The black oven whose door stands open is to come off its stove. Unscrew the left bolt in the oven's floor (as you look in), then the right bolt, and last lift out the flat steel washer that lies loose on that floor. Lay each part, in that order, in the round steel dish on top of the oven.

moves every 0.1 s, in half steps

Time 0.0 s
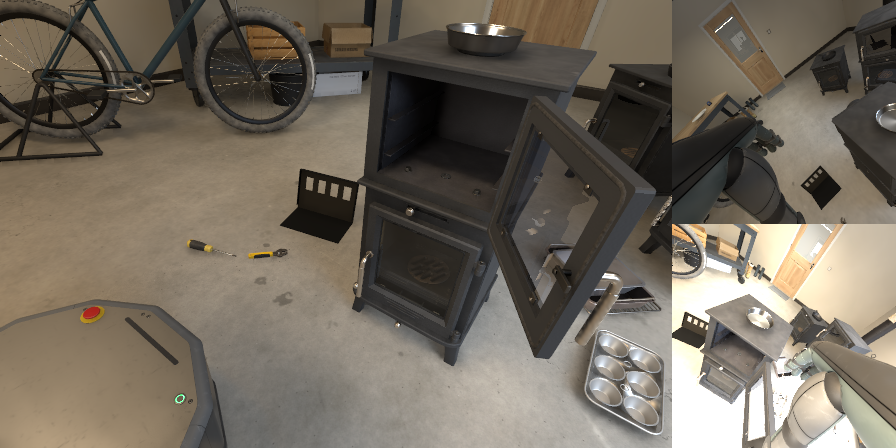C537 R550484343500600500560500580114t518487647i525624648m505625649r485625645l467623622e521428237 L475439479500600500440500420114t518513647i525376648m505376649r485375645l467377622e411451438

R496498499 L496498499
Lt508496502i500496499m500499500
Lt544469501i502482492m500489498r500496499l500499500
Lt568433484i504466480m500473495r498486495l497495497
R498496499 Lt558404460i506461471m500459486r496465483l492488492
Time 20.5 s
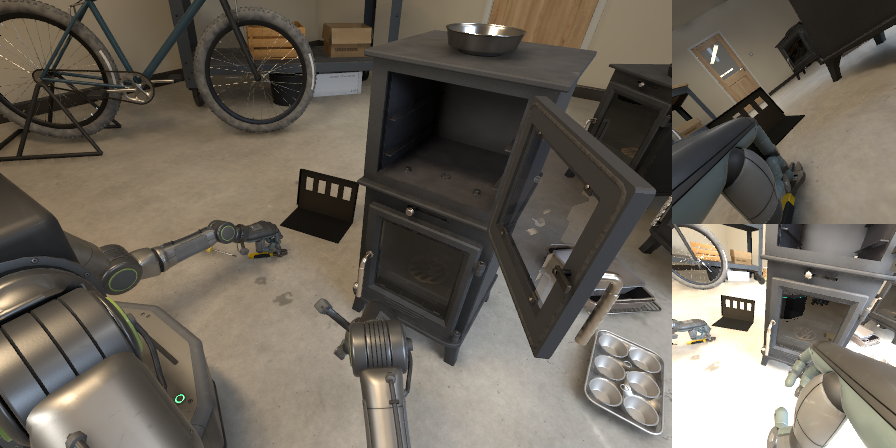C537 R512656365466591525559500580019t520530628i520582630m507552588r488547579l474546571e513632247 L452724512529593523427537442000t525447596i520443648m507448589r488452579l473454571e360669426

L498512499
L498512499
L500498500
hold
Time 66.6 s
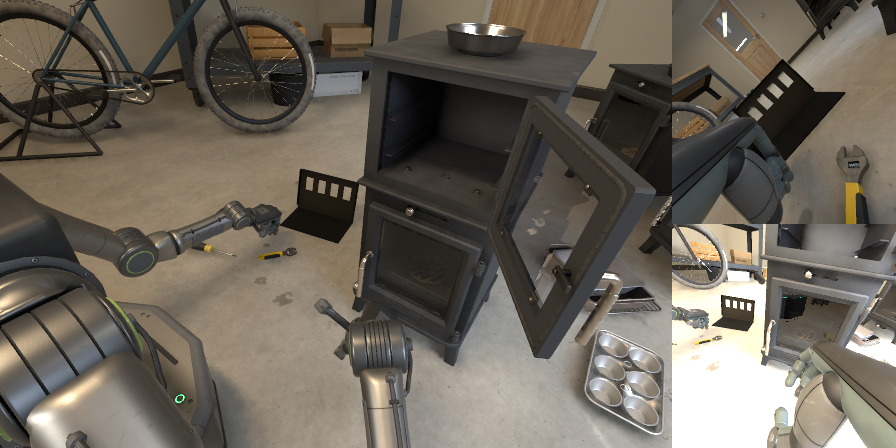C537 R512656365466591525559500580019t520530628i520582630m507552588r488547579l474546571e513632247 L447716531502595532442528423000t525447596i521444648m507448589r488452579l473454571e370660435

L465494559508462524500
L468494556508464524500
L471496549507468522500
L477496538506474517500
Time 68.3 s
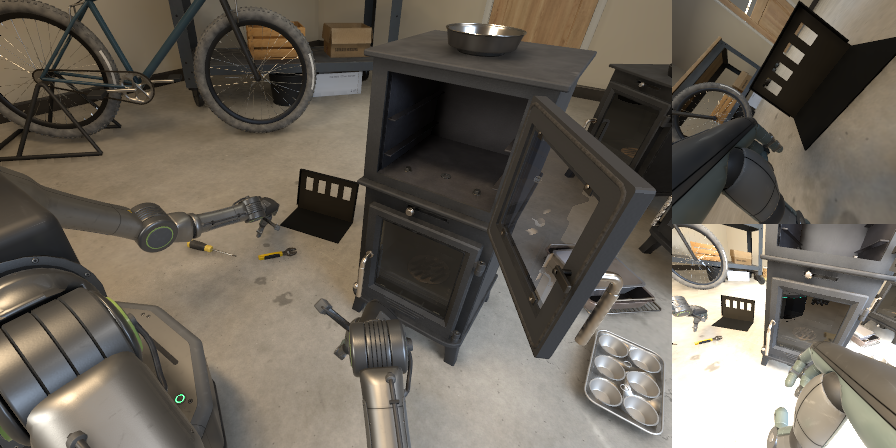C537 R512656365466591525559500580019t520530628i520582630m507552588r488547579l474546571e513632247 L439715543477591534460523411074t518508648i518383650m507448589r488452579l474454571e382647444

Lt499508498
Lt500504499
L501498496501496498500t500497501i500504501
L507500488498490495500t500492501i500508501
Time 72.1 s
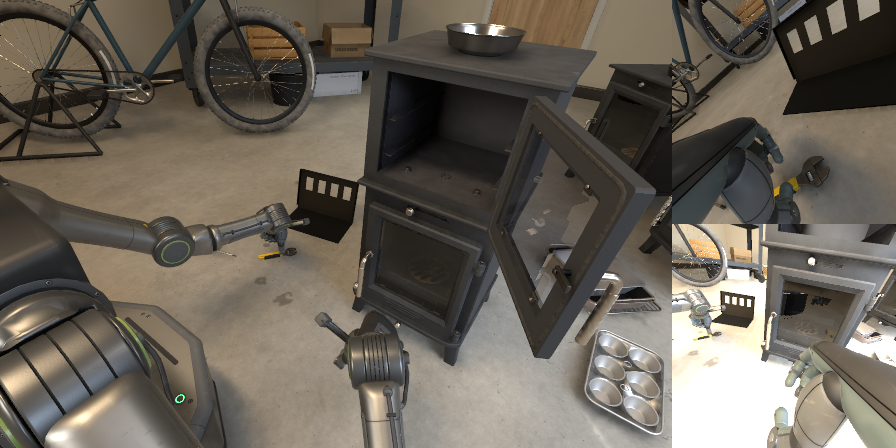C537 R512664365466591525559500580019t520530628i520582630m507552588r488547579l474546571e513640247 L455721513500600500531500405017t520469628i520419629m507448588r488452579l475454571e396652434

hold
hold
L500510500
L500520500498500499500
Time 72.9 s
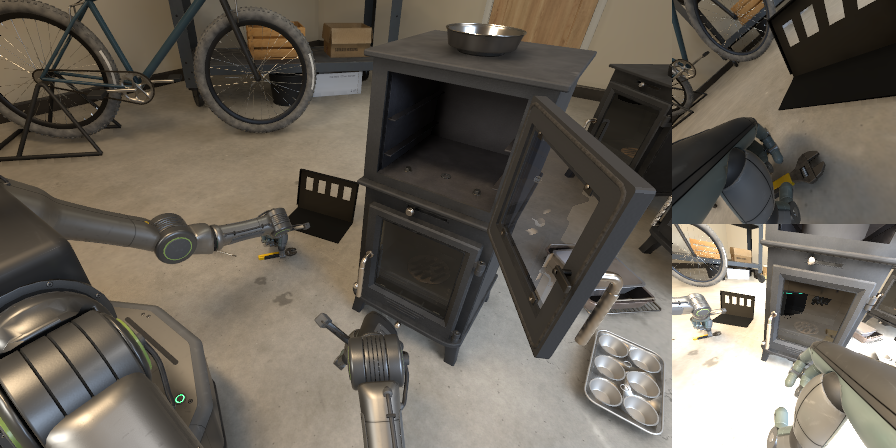C537 R512664365466591525559500580019t520530628i520582630m507552588r488547579l474546571e513640247 L455727513500600499531499405017t520469628i520419629m507448588r488452579l475454571e397650436

hold
hold
hold
L500500500
L500504500
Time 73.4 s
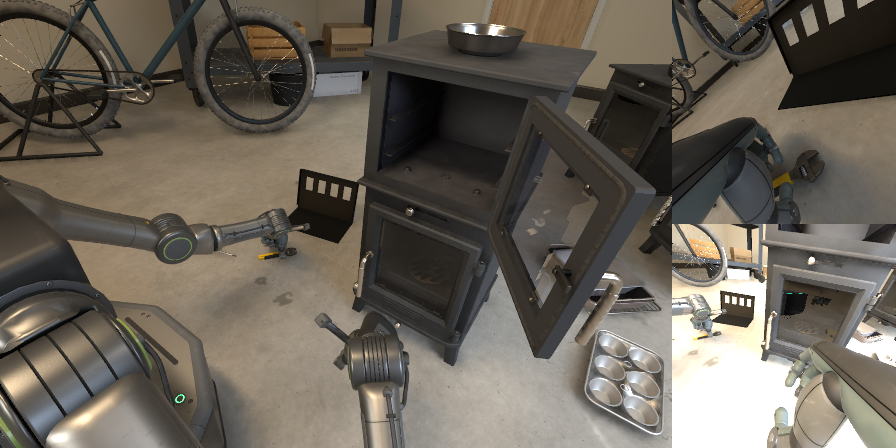C537 R512664365466591525559500580019t520530628i520582630m507552588r488547579l474546571e513640247 L455727513500600499531499405017t520469628i520419629m507448588r488452579l475454571e398650436

L500508500
L500510500
L500512500
L498512499
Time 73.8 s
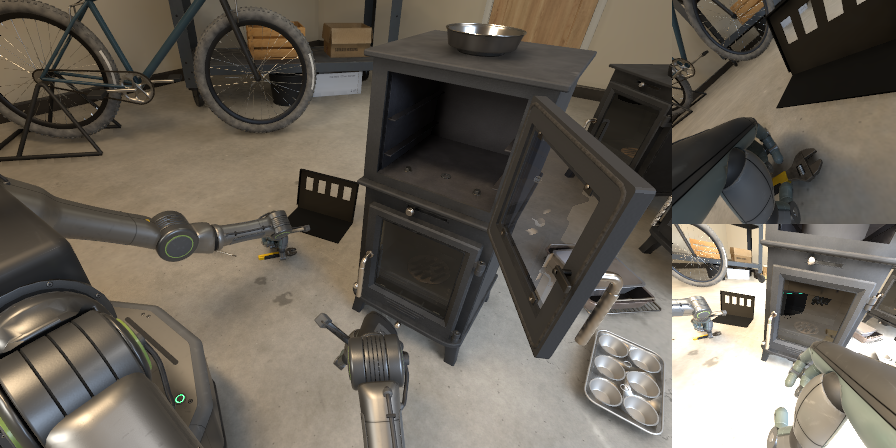C537 R512664365466591525559500580019t520530628i520582630m507552588r488547579l474546571e513640247 L455729513500600499531499405017t520469628i520419629m507448588r488452579l475454571e399648436

L498512499
L498512499
L500512500
L500512500
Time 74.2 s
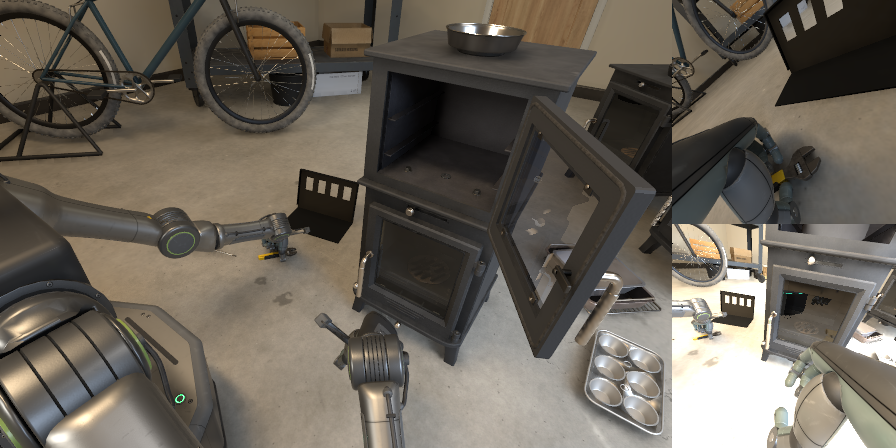C537 R512664365466591525559500580019t520530628i520582630m507552588r488547579l474546571e513640247 L455731513500600500531500405017t520469628i520420629m507448588r488452579l475454571e400646437

L498496499
hold
Li500498502
hold
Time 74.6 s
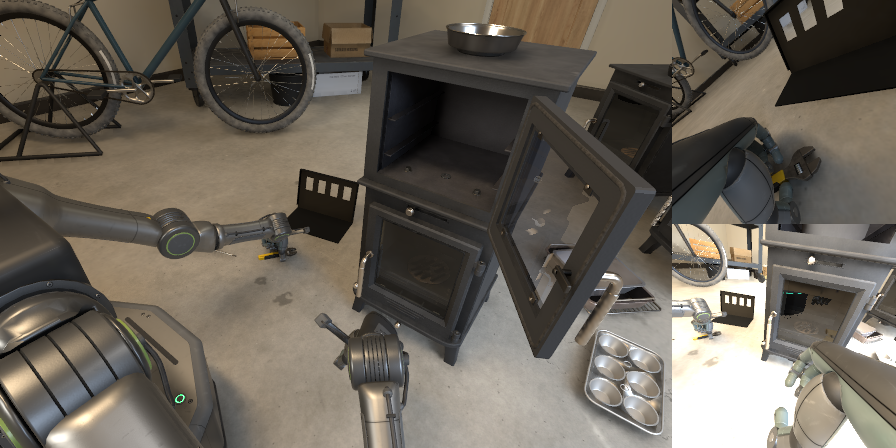C537 R512664365466591525559500580019t520530628i520582630m507552588r488547579l474546571e513640247 L455731513500600499531500405017t520469628i521419629m507448588r488452579l475454571e399647437

Li499499501
Li499499501
Lt501499500i500501500
L501500498t501495500i501505500
hold
L501498498i500505500
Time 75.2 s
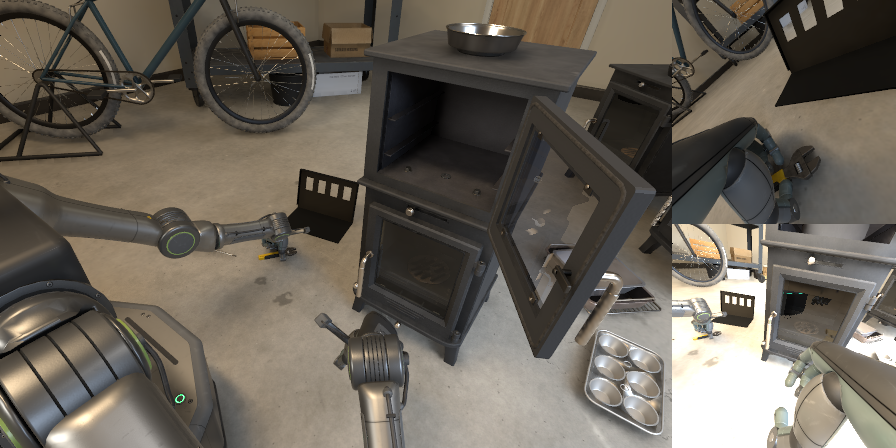C537 R512664365466591525559500581019t520530628i520582630m507552588r488547579l474546571e513640247 L455731513500600500531500405011t521465628i521423630m507448588r488452579l475454571e400646437

Lt499503500i500505500
Lt500504500i501505500
Li501505500
L498498499i500505500
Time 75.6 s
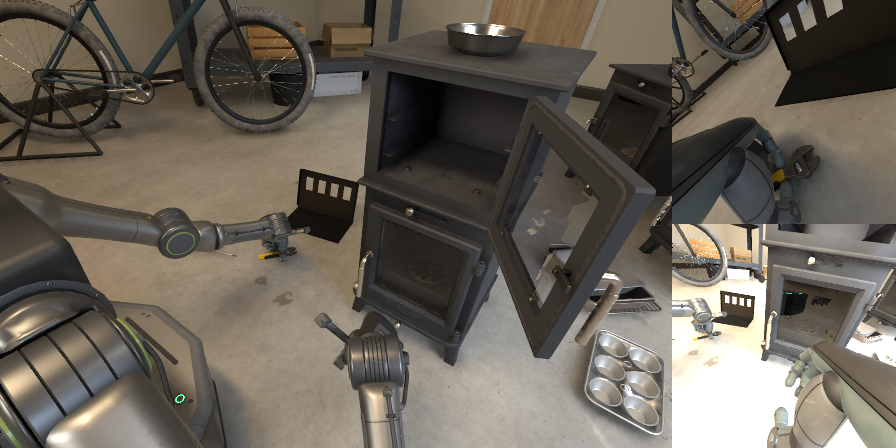C537 R512664365466591525559500580019t520530628i520582630m507552588r488547579l474546571e513640247 L455731513500600499531499405012t520468628i522428630m507449588r488452579l475454571e400647437

Li500505500
Li501505500
Li501505500
Li501505500
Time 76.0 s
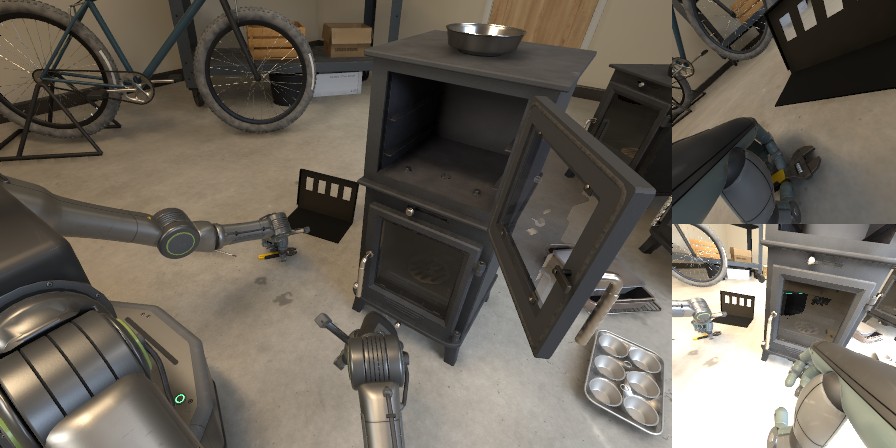C537 R512664365466591525559500580019t520530628i520582630m507552588r488547579l474546571e513640247 L455731513500600499531499405010t521469628i522434630m507449588r488452579l475454571e400647437

Lt500497499i500502498l500500499
Lt500489496i501508494m500500497r500500497l500499498
Lt502481493i503514490m500500496r500500496l501500497
Lt502478490i504519486l501499497
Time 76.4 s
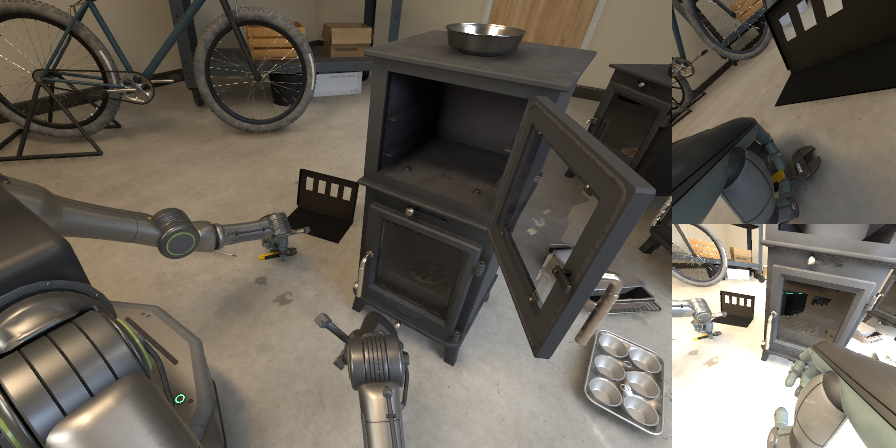C537 R512664365466591525559500580019t520530628i520582630m507552588r488547579l474546571e513640247 L455731513500600499531499405005t521464628i522434629m507448585r488452576l475454569e400647437

L498500499i505521485m500500496r500500496l501499497
Lt502477488i505524484m500500496l501499497
L498502499m500500496r500500497l500500497
Lm500500496r500499497l500500497
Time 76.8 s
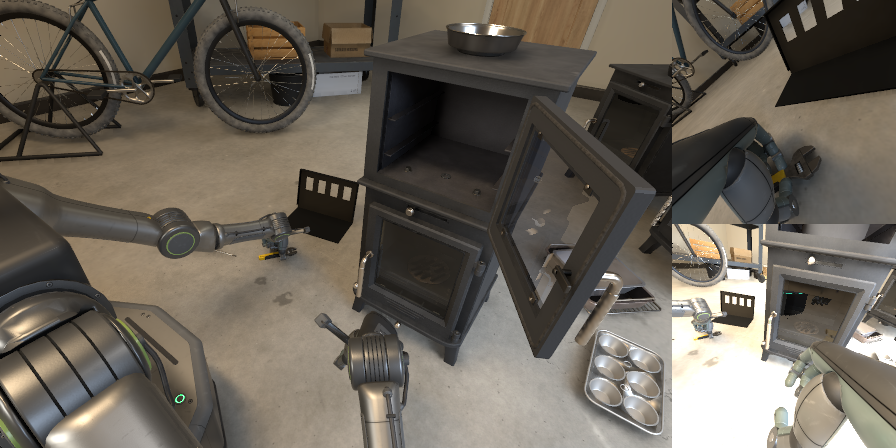C537 R512664365466591525559500580019t520530628i520582630m507552588r488547579l474546571e513640247 L455730513500600500531500405004t521463628i522435630m507448580r488452572l475453565e400647437

hold
L499502497t502477487i505524483m500500496r500499497l500499497
L499500497
Lm500499498r500499497l500499498
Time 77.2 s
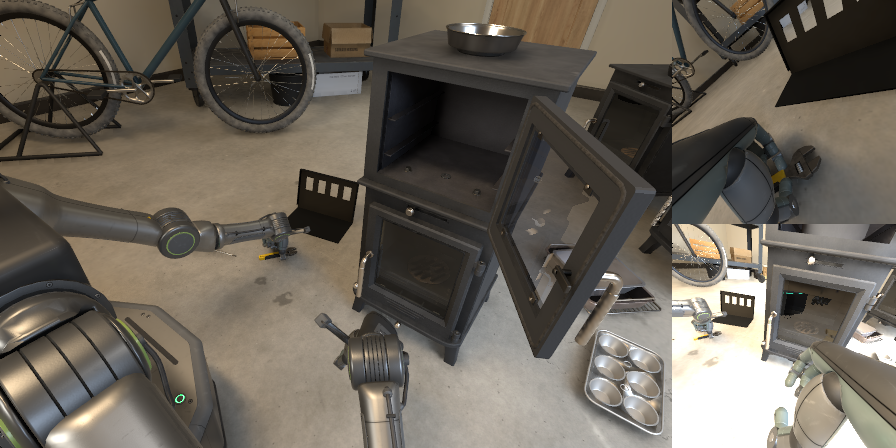C537 R512664365466591525559500580019t520530628i520582630m507552588r488547579l474546571e513640247 L455730513500600500531500405004t521463628i522434630m507448576r488451568l474452562e400646437

hold
Lm500498499r499498499l500499499
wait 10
L498492499
L498482499
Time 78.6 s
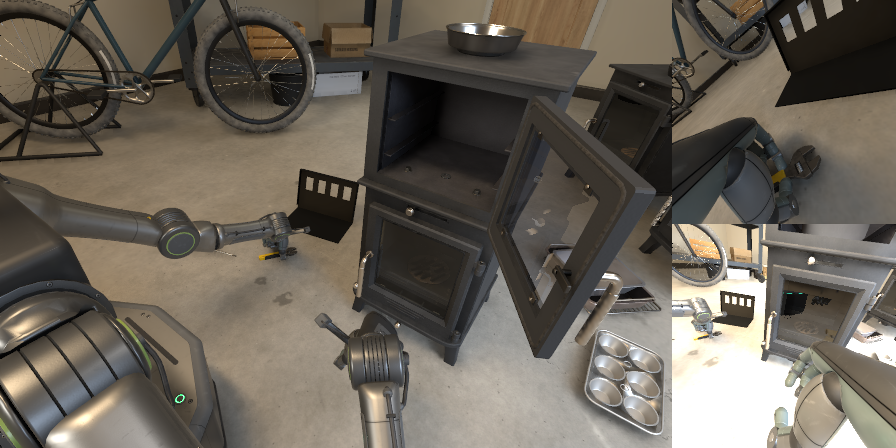C537 R512664365466591525559500580019t520530628i520582630m507552588r488547579l474546571e513640247 L455730513500600500531500405005t521463629i522434631m507446575r488449567l474451561e400647437

L498466499
L500444500
L498420499
L498396499
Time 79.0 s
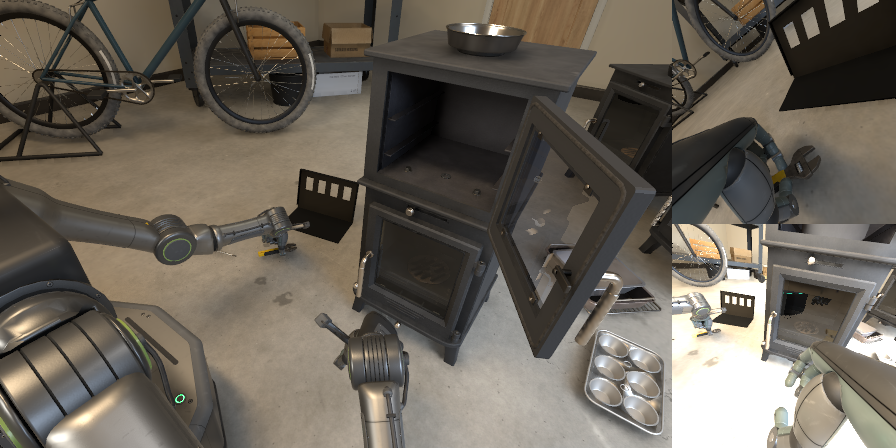C537 R512664365466591525559500580019t520530628i520582630m507552588r488547579l474546571e513640247 L455724513500600499531499405005t521463629i522435631m507446575r488449567l474451561e397651435

L500380500i506525481r500499499
L500380500
L500412500
L498448499
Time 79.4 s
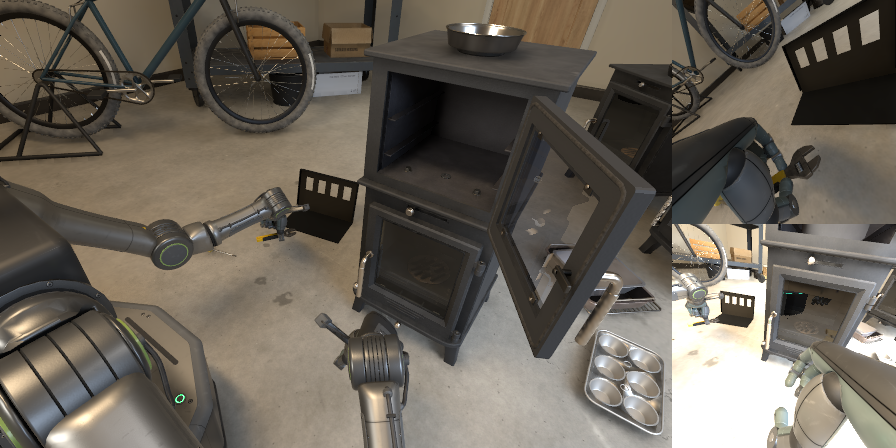C537 R512664365466591525559500580019t520530628i520582630m507552588r488547579l474546571e513640247 L455706513500600500531500405005t521463629i522435631m507446575r488449566l474450560e395654434

hold
L500492500500502500500
hold
hold
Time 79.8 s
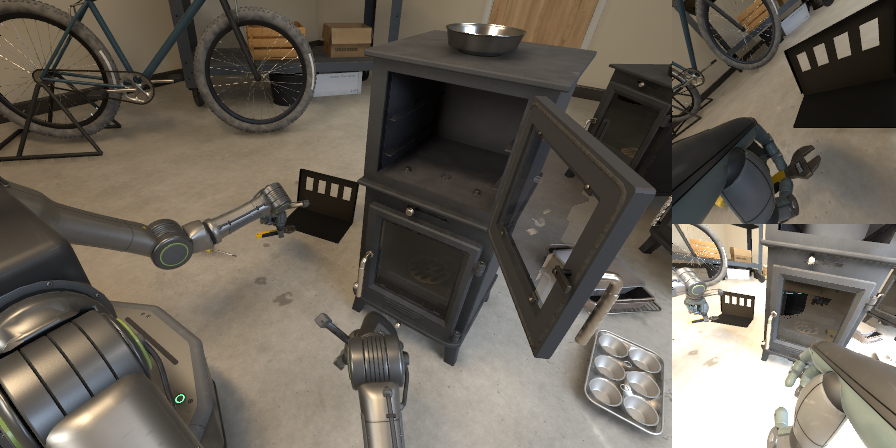C537 R512664365466591525559500580019t520530628i520582630m507552588r488547579l474546571e513640247 L455704513500600500530500405005t521463629i522435631m508446575r488449566l474450560e395653434

hold
R500496500 L498496499
R500492500 L498490499
R500484500e499490502 L498484499e502484501
R498476499e497482501 L500474500e502474501
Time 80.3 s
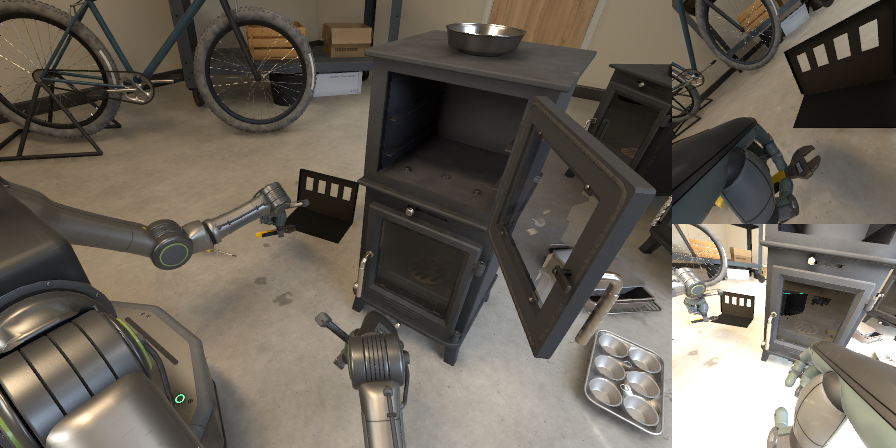C537 R512663365466591525559500580019t520530628i520582630m507552588r488547579l474546571e514639247 L455703513500600500530500405005t521463629i522435631m507446575r488449566l474450560e395653434

R498466499e495472502 L500466500e502462501
R498460499e496466500 L500458500e502456501
R500450500e497456501 L500450500e502450501
R500442500e501448503 L500442500e502444501
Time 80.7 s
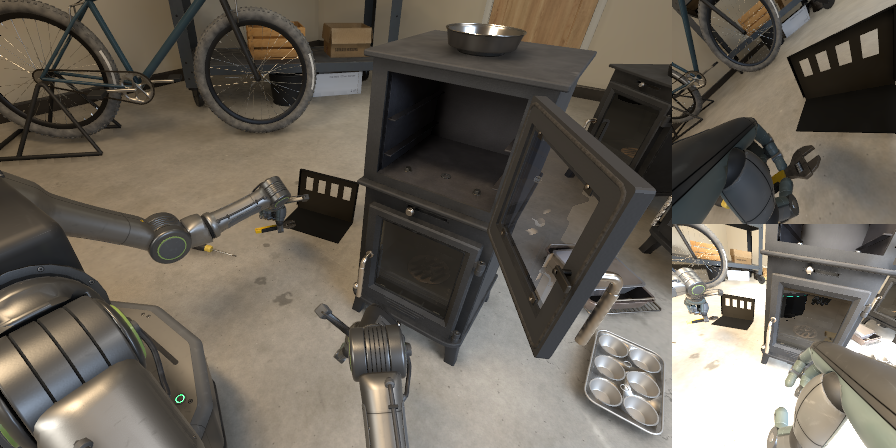C537 R512658365466591525559500581019t520530628i520582630m507552588r488547579l474546571e513633247 L455697513500600500530500405005t521463629i522435631m507446575r488449566l474450560e395647434

R500434500e504438501 L500434500e502442501
R498430499e508434501 L498428499t501477487e501440503
R498432499e506436500 L498430499e501440503
R498436499e502442501 L498436499e501440503
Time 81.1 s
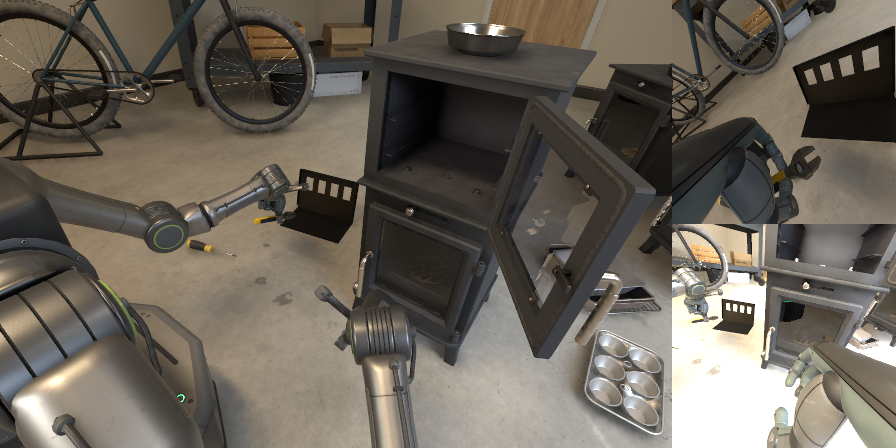C537 R512647365466591525559500580019t520530628i520582630m507552588r488547579l474546571e514623247 L455687513500600500530500405005t521463629i522435631m507446575r488449566l474450560e395638434

R500438500e501444503 L500438500e502440501
R500440500e499444502 L500440500e502440501
R500440500e499444502 L500438500e502440501
R498442499e497448501 L500442500e502440501
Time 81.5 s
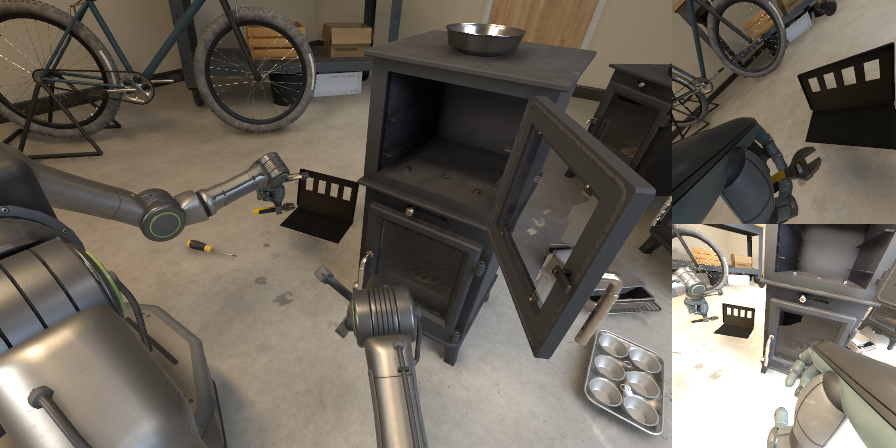C537 R512638365466591525559500581019t520530628i520582630m507552588r488547579l474546571e515613247 L455677513500600500530500405005t520463629i522435631m507446575r488449566l474450560e395629434

R498442499e497448501 L498440499e502440501
R498440499e499446502 L498440499e502440501
R498440499e499446502 L498440499e502440501
R498438499e501444503 L500438500e502440501
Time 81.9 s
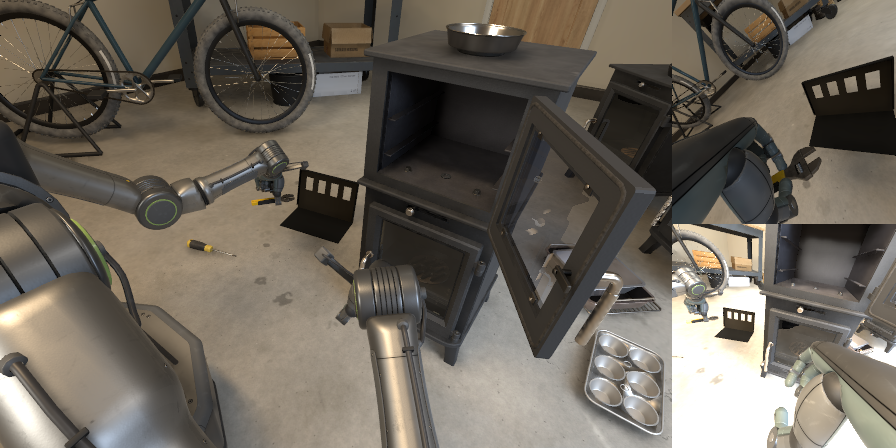C537 R512629365466591525559500580019t520530628i520582630m507552588r488547579l474546571e515604247 L455668513500600500530500405005t520463629i522435631m507446575r488449566l474450560e395620434

R500440500e499446502 L500440500e502440501
R500442500e499448502 L500440500e502440501
R500442500e497450503 L498442499e502440501
R498440499e499446502 L498440499e502438501
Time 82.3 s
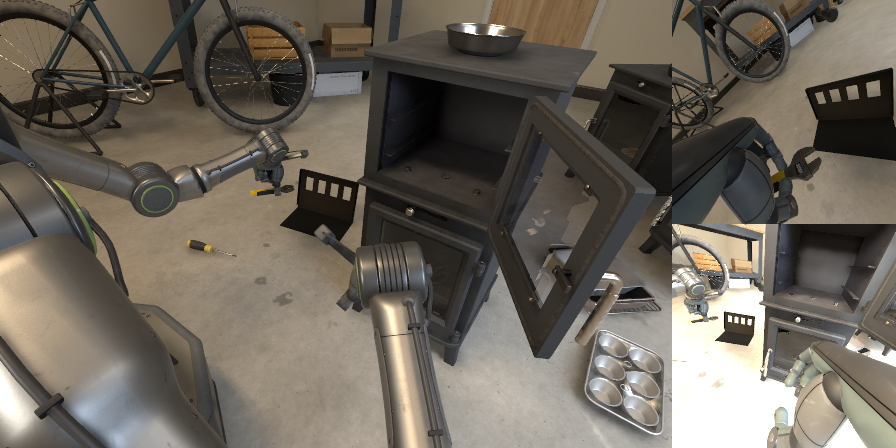C537 R512620365466591525559500581019t520530628i520582630m507552588r488547579l474546571e515595247 L455659513500600500530500405005t520463629i522435631m508446575r488449566l474450560e395611434

R498440499e497446501 L498440499e502438501
R498438499e499444502 L498436499e504438501
R498440499e499446502 L500438500e504438501
R498440499e499448502 L500440500e504440501
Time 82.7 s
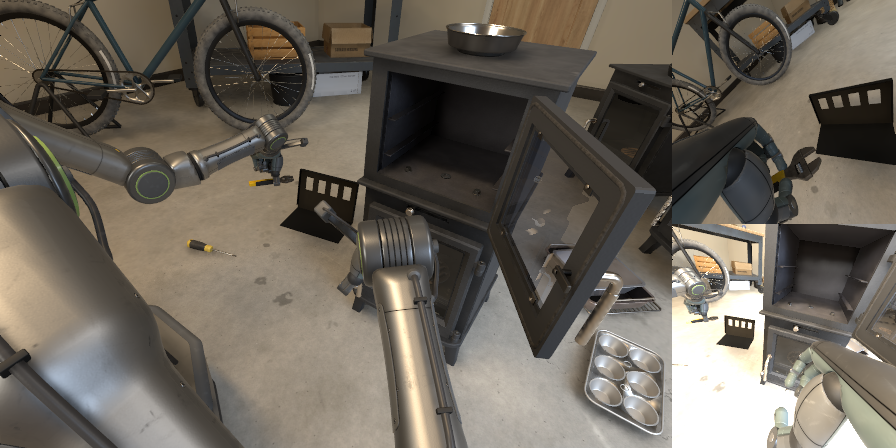C537 R512610365466591525559500580019t520530628i520582630m507552588r488547579l474546571e515586247 L455650513500600500530500405005t520463629i522435631m507446575r488449566l474450560e395602434

R498442499e499450504 L500442500e504440501
R498440499e499446502 L498440499e502440501
R498438499e501444503 L498436499e502440501
R498440499e499446502 L498438499e502440501
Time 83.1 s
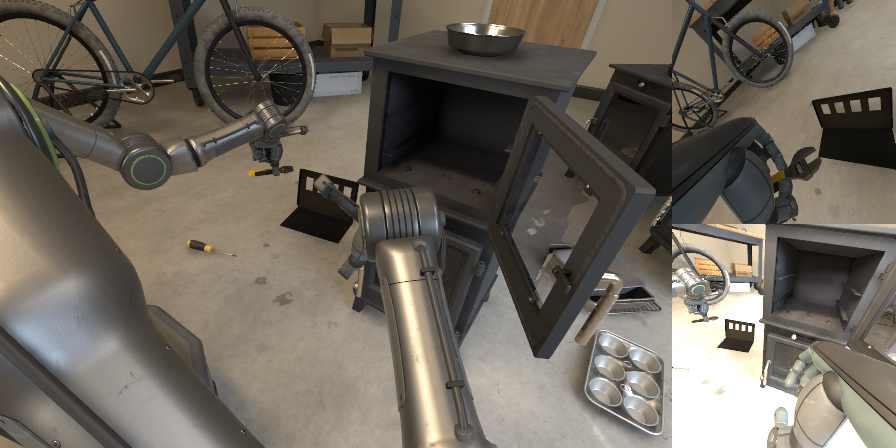C537 R512601365466591525559500580019t520530628i520582630m507552588r488547579l474546571e515577247 L455641513500600500530500405005t520463629i522435631m508446575r488449566l474450560e395593434

R498442499e497450503 L498442499e502440501
R500440500e499446504 L498440499e503438503
R500438500e499446504 L498438499e503438503
R498438499e499446502 L498438499e503438503
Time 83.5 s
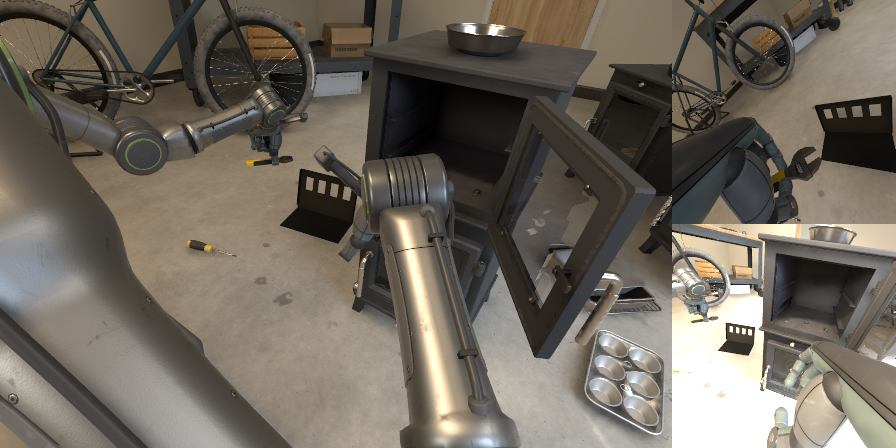C537 R512592365466591525559500580019t520530628i520582630m507552588r488547579l474546571e515568247 L455632513500600500530500405005t520463629i522435631m508446575r488449566l474450560e395583434

R498440499e499448504 L498440499e503438503
R498440499e499448504 L498440499e503438503
R498440499e499448504 L498440499e503438503
R498438499e499444502 L498436499e503438503
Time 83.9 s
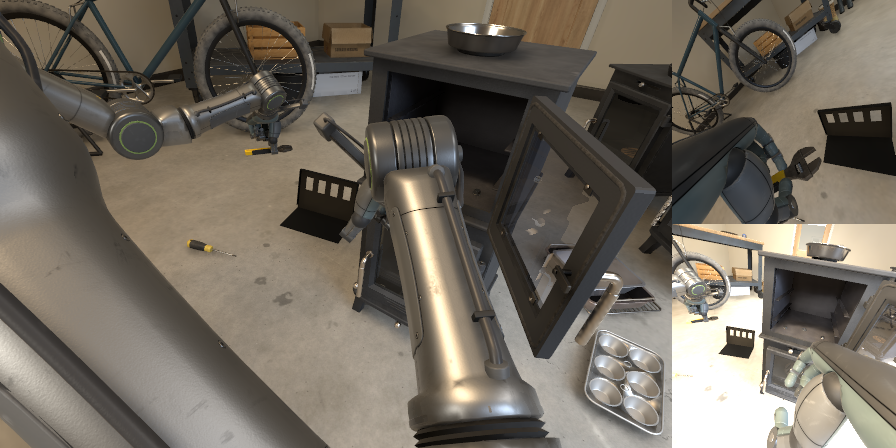C537 R512583365466591525559500580019t520530628i520582630m507552588r488547579l474546571e515558247 L455623513500600500530500405005t520463629i522435631m507446575r488449566l474450560e395574434

R498438499e499446502 L498436499e503438503
R498438499e499444502 L498436499e503438503
R498440499e499448504 L498440499e503438503
R498444499e497450503 L500442500e503438503
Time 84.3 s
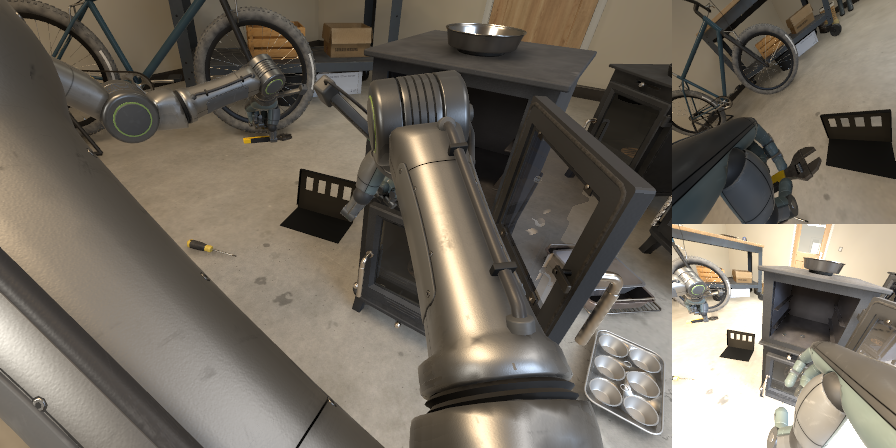C537 R512574365466591525559500580019t520530628i520582630m507552588r488547579l474546571e515549247 L455613513500600500530500405005t520463629i522435631m508446575r488449566l474450560e395565434

R498448499e494456504 L500448500e504440501
R498454499e490462505 L498454499e504440501
R498462499e492470503 L498462499e502450501
R498472499e494478504 L496470499e502464501
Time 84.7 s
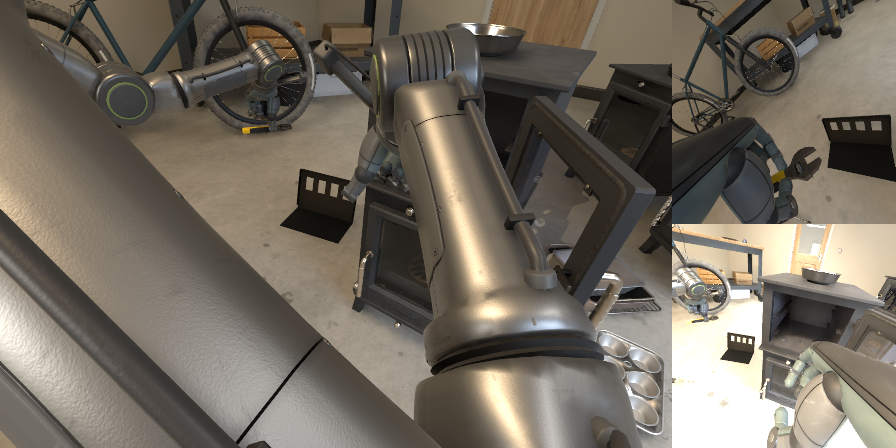C537 R512566365466591525559500581019t520530628i520582630m507552588r488547579l474546571e513542247 L455606513500600500530500405005t520463629i522435631m508446575r488449566l474450560e395556434

R498480499e497488503 L498480499t501477487i506525480e503478503
R498488499
hold
hold
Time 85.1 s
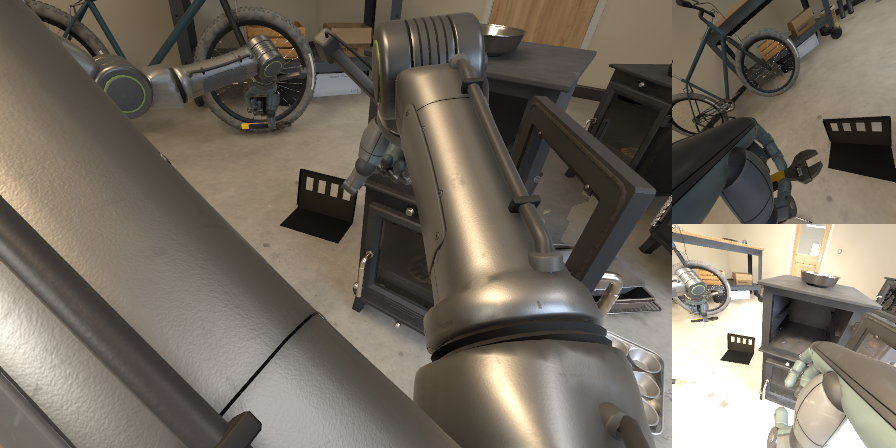C537 R512564365466591525559500580019t520530628i520582630m507552588r488547579l474546571e513540247 L455604513500600500530500405005t519463628i522434631m507446575r488449566l474450560e395554434

hold
R489502513507500509500 L492492486499506491500
R479508526513500518500 L485488471499512480500
R469514542520500527500 L477486453499520470500
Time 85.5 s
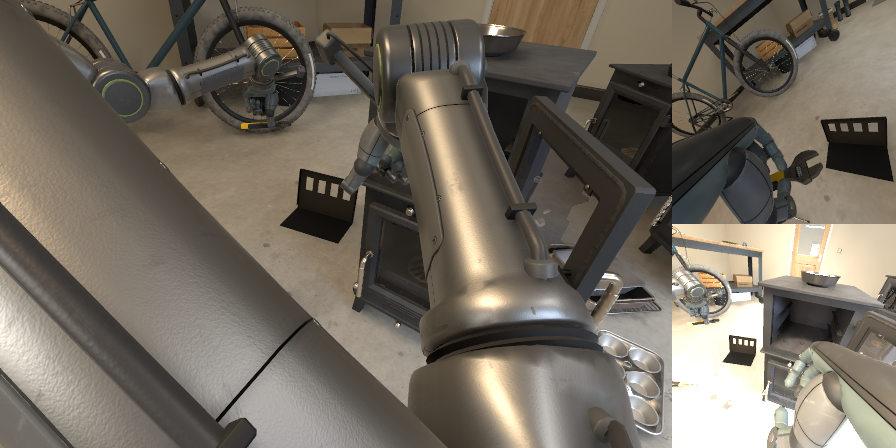C537 R511565366463589527559500581019t520530628i520582630m507552588r488547579l474546571e512542248 L455603511504600499528498404005t518463628i522434631m507446575r488449566l474450560e392557432

R464516549525500531500 L473484443499524463500
R463520552526500533500 L470482437499528459500
R462520554526500533500 L470482437499530457500
R460520553526502533500 L470482437497530456500
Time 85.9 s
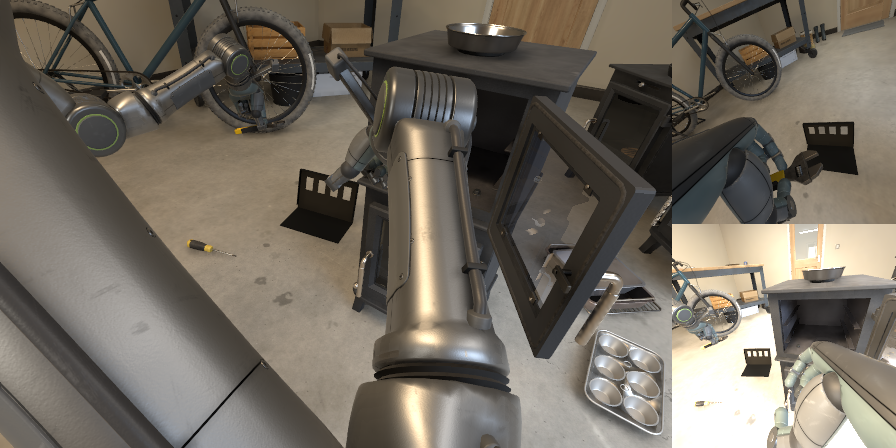C537 R505568375448576538559500581019t520530628i520582630m507552588r488547579l474546571e504555253 L452601502524597497513494401005t518463628i522434631m507446575r488449566l474450560e380571422

R460522553525502535500 L470484437497530456500
R460522555527502536500 L470484437497530456500
R460522555527500536500 L472484438497530456500
R460522555528500534500 L472484438497530456500
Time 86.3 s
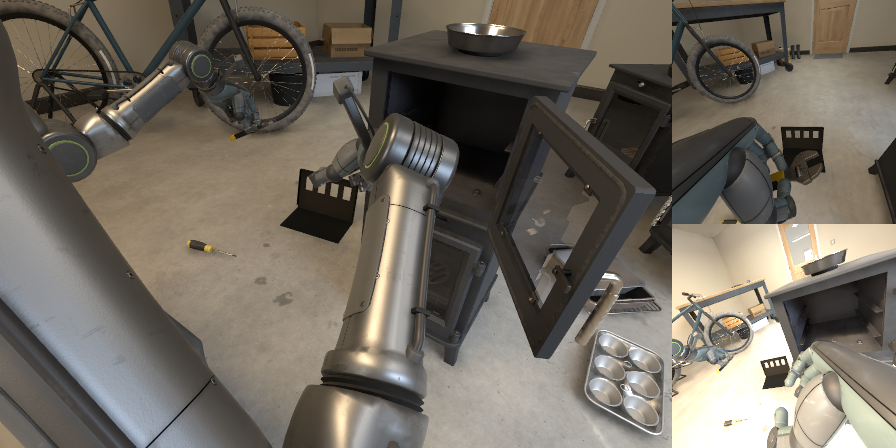C537 R498571384435559548559500580019t520530628i520582630m507552588r488547579l474546571e493568260 L449598492545589491495492400005t518463628i522434631m507446575r488449566l474450560e366580413

R460522555526500533500 L472484438497530456500
R460524555526500533500 L475484437496530454500
R460524555525502535500 L479484436496530454500
R458524555525502535500 L484484434494528453500t504478488i506526479
